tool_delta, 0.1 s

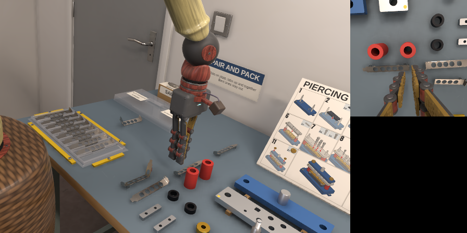R 78 413 666, 0 100 0, -68 0 -73, 13. Base. Camera 485, 7 42 90, 99 -16 0

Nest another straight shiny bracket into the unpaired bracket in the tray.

R500500508 B500500500
